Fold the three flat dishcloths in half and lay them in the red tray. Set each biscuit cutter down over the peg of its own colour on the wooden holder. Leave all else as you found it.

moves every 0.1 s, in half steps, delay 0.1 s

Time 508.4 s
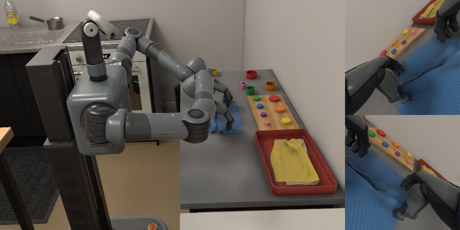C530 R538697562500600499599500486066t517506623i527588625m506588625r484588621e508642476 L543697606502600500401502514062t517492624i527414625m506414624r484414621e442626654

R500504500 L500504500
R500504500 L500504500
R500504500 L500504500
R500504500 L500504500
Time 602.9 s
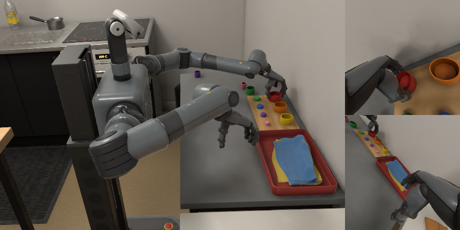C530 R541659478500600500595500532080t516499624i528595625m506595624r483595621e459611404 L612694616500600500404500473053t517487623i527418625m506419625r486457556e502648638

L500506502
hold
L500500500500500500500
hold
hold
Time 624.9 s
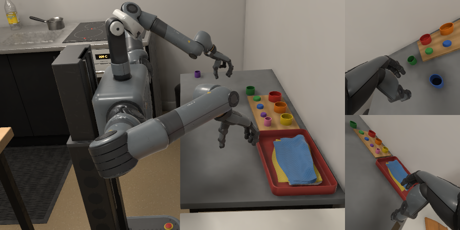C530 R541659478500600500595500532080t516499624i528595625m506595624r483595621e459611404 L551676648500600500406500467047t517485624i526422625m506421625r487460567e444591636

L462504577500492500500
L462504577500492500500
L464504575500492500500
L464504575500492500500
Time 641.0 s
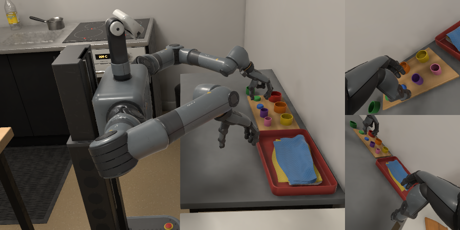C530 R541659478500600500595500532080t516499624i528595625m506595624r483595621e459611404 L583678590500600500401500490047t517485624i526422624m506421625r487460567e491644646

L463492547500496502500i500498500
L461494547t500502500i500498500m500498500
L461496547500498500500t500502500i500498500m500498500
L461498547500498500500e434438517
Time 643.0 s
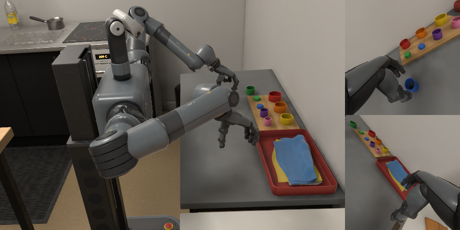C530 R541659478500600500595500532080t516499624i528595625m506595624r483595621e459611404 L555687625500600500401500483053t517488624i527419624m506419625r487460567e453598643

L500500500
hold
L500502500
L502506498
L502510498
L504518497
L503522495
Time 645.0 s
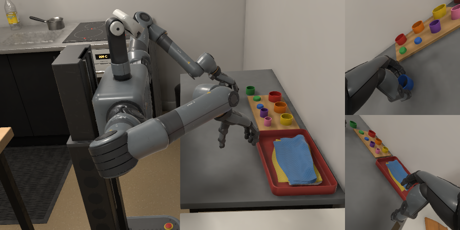C530 R541659478500600500595500532080t516499624i528595625m506595624r483595621e459611404 L556697624500600500401500483044t517484624i526423625m506423625r487460567e456606647

Lt500496500i500505500m500505500
Lt500496500m500505500
Lt500495500i500504500m500505500
Lt500495500i500504500m500505500
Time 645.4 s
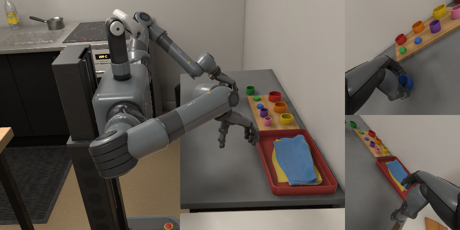C530 R541659478500600500595500532080t516499624i528595625m506595624r483595621e459611404 L556697624500600500401500483035t517480624i526428625m506429625r487460567e456606647

Lt500500499i500499500m500502500
Lt501495499i500501500
Lt501491498i500503499m500503499r500500498
Lt501488498i500505499m500504498r500500497
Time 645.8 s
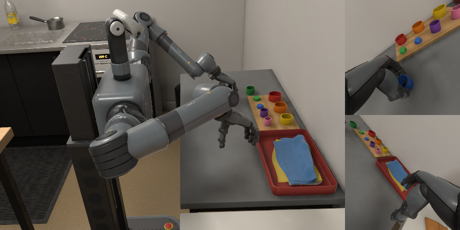C530 R541659478500600500595500532080t516499624i528595625m506595624r483595621e459611404 L556697624500600500401500483033t517479623i526428625m506430625r487460566e456606647

Lm500505498
Lt501489498i500506499r500500497
Lr500500497
hold
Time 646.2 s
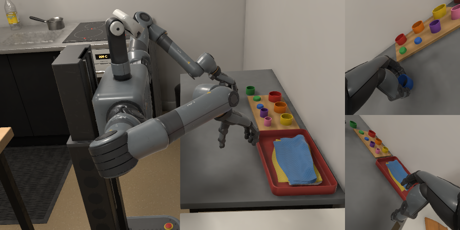C530 R541659478500600500595500532080t516499624i528595625m506595624r483595621e459611404 L556697624500600500401500483033t517478623i526429624m506430624r487460562e456606647

Lr500500497
hold
hold
L500494500r500499498
L500488500
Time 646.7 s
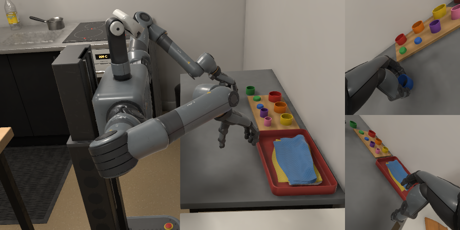C530 R541659478500600500595500532080t516499624i528595625m506595624r483595621e459611404 L556697625500600500401500483033t517478623i526429624m506430624r487460559e456606647

L500482498500500498500
L500476498r500499498
L500470500
L502466498
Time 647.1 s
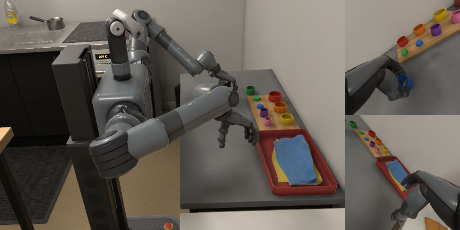C530 R541659478500600500595500532080t516499624i528595625m506595624r483595621e459611404 L556692624501600500401501483033t517478623i526429624m506430624r487458557e455602645

L509462492
L518460487
L527464481
L531470479500502500500
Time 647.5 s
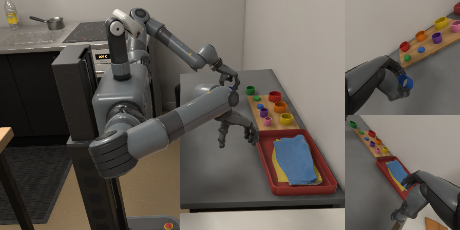C530 R541659478500600500595500532080t516499624i528595625m506595624r483595621e459611404 L560683621501600500401501483033t517478623i526429624m506430624r487458556e455602645

L535476476
L539482475500502500500
L540488471500502500500
L542490471500502500500
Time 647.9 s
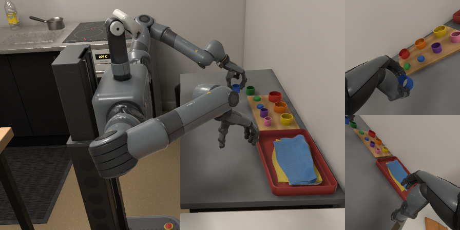C530 R541659478500600500595500532080t516499624i528595625m506595624r483595621e459611404 L567680616500600500401500485033t517478623i526429624m506430624r487458556e461614651

L544492471500502500500
L544496471500502500500
L542502471
L542508471502504498500
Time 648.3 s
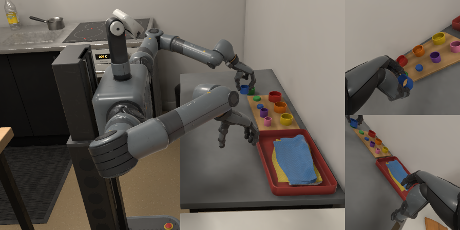C530 R541659478500600500595500532080t516499624i528595625m506595624r483595621e459611404 L578679609500600500401500486033t517478623i526429624m506430624r487458556e473631653

L542512471
L540512473500502500500
L536514474
L531516477500502500500
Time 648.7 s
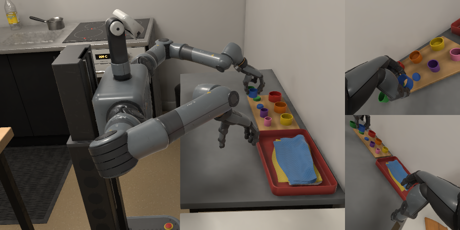C530 R541659478500600500595500532080t516499624i528595625m506595624r483595621e459611404 L585682604500600500401500488033t517478623i526429624m506430624r487458556e483642650

L525516482
L520518487
L516518489
L513516490
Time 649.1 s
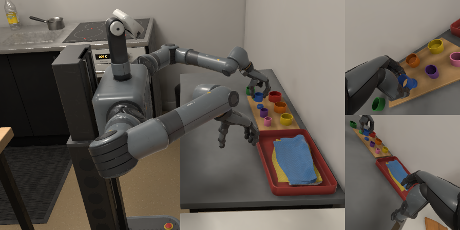C530 R541659478500600500595500532080t516499624i528595625m506595624r483595621e459611404 L590686600500600500401500488033t517478623i526429624m506430624r487458556e488646647

L511512494
L507510495
hold
hold
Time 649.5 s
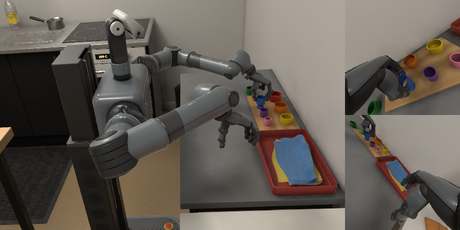C530 R541659478500600500595500532080t516499624i528595625m506595624r483595621e459611404 L591688599500600500401500488033t517478623i526429624m506430624r487458556e490648646

hold
L500502500
L502506500
L502510500t500490498m500506498r500499500
L500510500
L498510498
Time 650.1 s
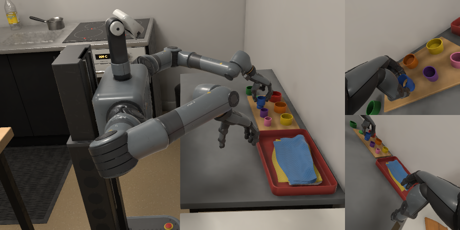C530 R541659478500600500595500532080t516499624i528595625m506595624r483595621e459611404 L592689599500600500401500488033t516479623i526429624m506430624r486457556e490649646

L500510498
L500510500
L500508500
L500508500
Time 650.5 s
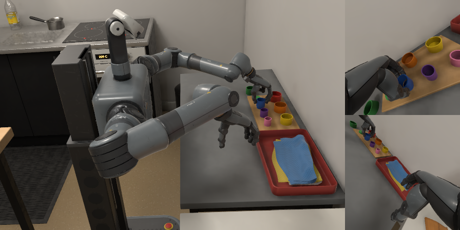C530 R541659478500600500595500532080t516499624i528595625m506595624r483595621e459611404 L592691599500600500401500488033t516479623i526429624m506430624r486457556e490650645

L500508500
L500508500
L500506500
L500504500
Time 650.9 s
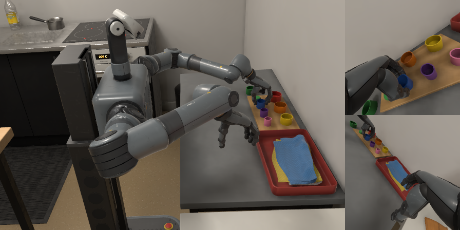C530 R541659478500600500595500532080t516499624i528595625m506595624r483595621e459611404 L592693599500600500401500488033t516479623i526429624m506430624r486457556e490650645

L498504500
hold
L500502500
hold
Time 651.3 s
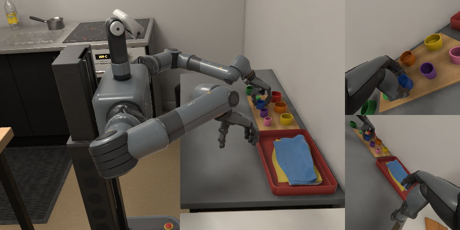C530 R541659478500600500595500532080t516499624i528595625m506595624r483595621e459611404 L591694599500600500401500488033t516479623i526429624m506430624r486457556e490651645

hold
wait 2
Lt501495499i500502499m500503499
Lt500499500i500501500m500501500
Lt500501500i500499500m500499500
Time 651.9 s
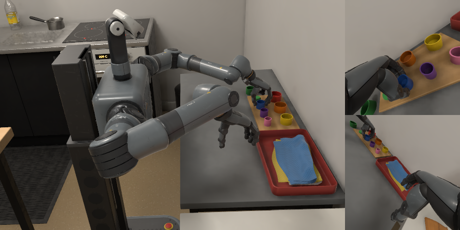C530 R541659478500600500595500532080t516499624i528595625m506595624r483595621e459611404 L592694599500600500401500488034t516480623i526429624m506430624r486457556e490651645

Lt500501500i500498500m500498500
Lt500502500i500497500m500497500
Lt500503500i500497500m500497500
Lt500506500i501494500m500492500r500501504
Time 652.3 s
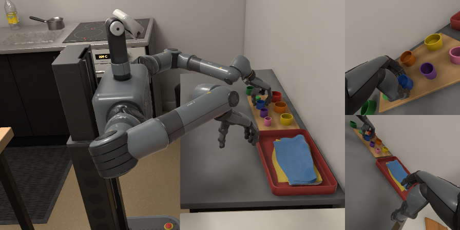C530 R541659478500600500595500532080t516499624i528595625m506595624r483595621e459611404 L592694599500600500401500488040t516482623i526426624m506427624r486457556e490651645

Lt501505500r500501505
Lt501503500i500496500r500501505
Li500498500r500501505
Lr500501505
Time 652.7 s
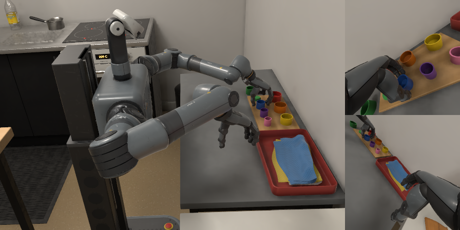C530 R541659478500600500595500532080t516499624i528595625m506595624r483595621e459611404 L592694599500600500401500488049t517486623i526421624m506420624r487459563e490651645

Lr500501504
Lr500501503
hold
hold
L500494500
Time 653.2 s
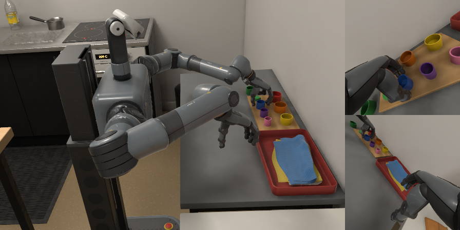C530 R541659478500600500595500532080t516499624i528595625m506595624r483595621e459611404 L592694599500600500401500488049t517486623i527421624m506420624r487460567e490651645

L500488500
L500480500
L498476500
L500470500
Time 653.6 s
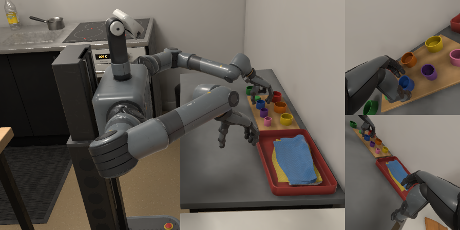C530 R541659478500600500595500532080t516499624i528595625m506595624r483595621e459611404 L591690599500600500401500488049t517486623i527421624m506420624r487460567e490649646

L500466502
L500464512500498500500
L498466523500496500500i500499500m500499500
L496472537500494500500
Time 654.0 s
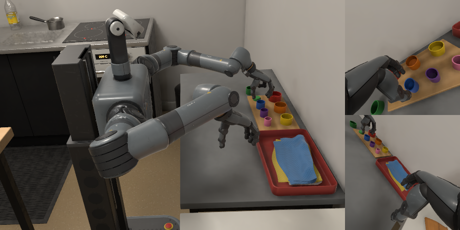C530 R541659478500600500595500532080t516499624i528595625m506595624r483595621e459611404 L591682602501600500401501486050t517486623i527420624m506420624r487460567e489646646

L493478546500492500500t500502500i500498500m500498500
L494486550500488500500e480474511
L494490550500484500500t500503500i500498500m500498500e483480509
L494492552500482500500i500498500m500498500e485488507
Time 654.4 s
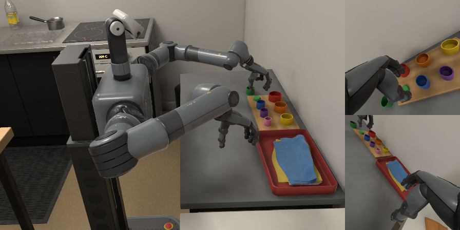C530 R541659478500600500595500532080t516499624i528595625m506595624r483595621e459611404 L590679612501600500402501478053t516488623i527419624m506418624r487460567e485642649

Re500502500 L494494552500480500500t500502500i500498500m500498500e485488507
L494498552500480500500t500502500i500498500
L494500552500480500500
L496502549500480500500
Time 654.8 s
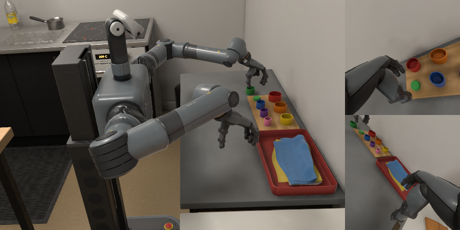C530 R541659478500600500595500532080t516499624i528595625m506595624r483595621e459611404 L589679623501600500407500464057t516490623i527416624m506417624r487460567e482639650

L494510548500480500500
L494516548500482500500
L496518547502482500500
L495518543502484502500
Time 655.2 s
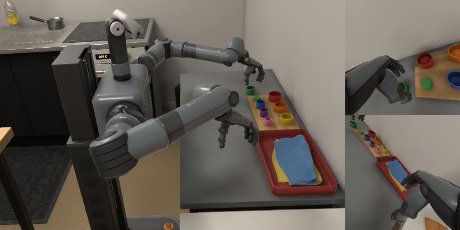C530 R541659478500600500595500532080t516499624i528595625m506595624r483595621e459611404 L589681633501600500413500452058t516491623i527416624m506416624r487460567e480639651

L494518537500486502500
L495516533500492500500
L497516529
L498516523
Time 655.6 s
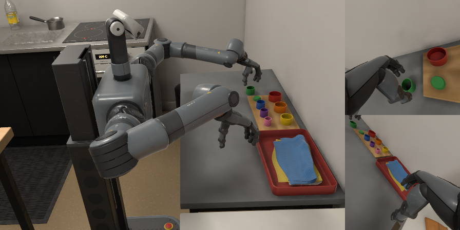C530 R541659478500600500595500532080t516499624i528595625m506595624r483595621e459611404 L588686641500600500416500446058t516491623i527416624m506416624r487460567e478639651

L499514518
L498510514
L498508511
hold
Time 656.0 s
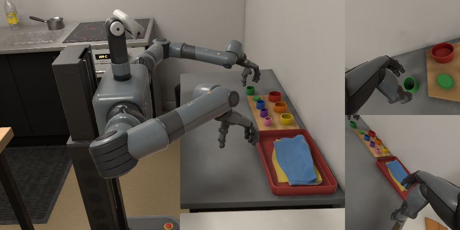C530 R541659478500600500595500532080t516499624i528595625m506595624r483595621e459611404 L587688644500600500416500446058t516491623i527416624m506416624r487460567e477639652

hold
hold
L502504498
L504510497
L504518497
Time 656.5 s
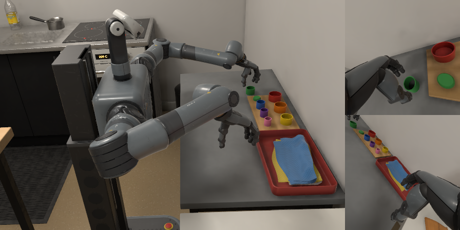C530 R541659478500600500595500532080t516499624i528595625m506595624r483595621e459611404 L588689644500600500416500446058t516491623i527416624m506416624r487460567e477640652

L503522495
L502524498
L500522500
L498522500
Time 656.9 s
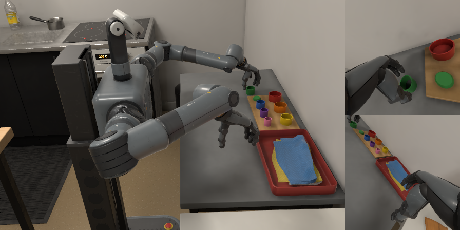C530 R541659478500600500595500532080t516499624i528595625m506595624r483595621e459611404 L588694643500600500416500446058t516491623i527416624m506416624r487460567e478642651

L500520500
L500514500
L500508500
hold
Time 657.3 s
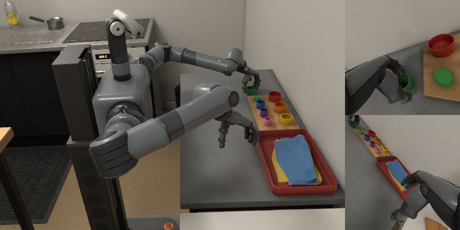C530 R541659478500600500595500532080t516499624i528595625m506595624r483595621e459611404 L588697643500600500416500446058t516491623i527416624m506416624r487460567e478644651

hold
L500500500
hold
Lt500496500i500503500m500503500
Lt500494500i499506500m500505500
hold
Lt500495500i500505500m500505500
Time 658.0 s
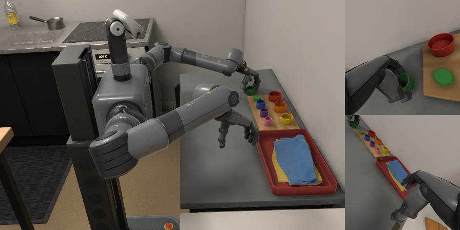C530 R541659478500600500595500532080t516499624i528595625m506595624r483595621e459611404 L588697643500600500416500446049t516486623i526421624m506420624r487460567e478644651

Lt500496500i500505500m500505500
Lt500496500m500505500
Lt500497500i500505500m500505500
Lt500501500i500499500m500505500
